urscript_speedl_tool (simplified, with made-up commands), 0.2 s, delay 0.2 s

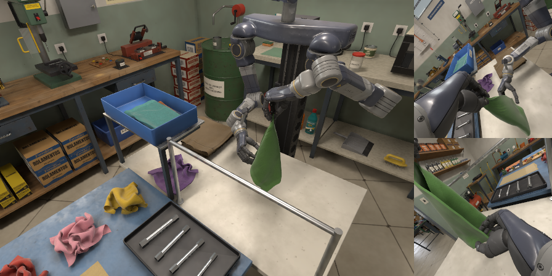R 192 679 797, 74 34 -58, -62 -1 -79, 25, tips 15 27 124, 21 67 125, 4 67 125, -13 67 122, -28 69 110. L 214 451 750, -11 99 9, 79 14 -60, 0, tips 15 -41 125, 22 -50 126, 4 -50 126, -12 -47 122, -28 -49 109. Base. Camera 845, -3 58 81, 100 5 0

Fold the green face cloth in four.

right: speedl(in_tool([0.002, 0.001, -0.001, 0.00, 0.00, 0.00]), a=5)
right: rq_move(223)
right: set_thumb([0.000, 0.006, 0.000])
right: set_index([0.000, -0.016, 0.000])
right: set_middle([0.000, -0.016, 0.000])
right: set_ring([0.000, -0.019, 0.000])
right: set_little([0.000, -0.019, 0.000])
left: speedl(in_tool([0.000, 0.000, 0.000, 0.00, 0.00, 0.00]), a=5)
left: rq_move(255)
left: set_thumb([0.000, 0.000, 0.000])
left: set_index([0.000, 0.000, 0.000])
left: set_middle([0.000, 0.000, 0.000])
left: set_ring([0.000, 0.000, 0.000])
left: set_little([0.000, 0.000, 0.000])
set_base([0.000, 0.000, 0.00])
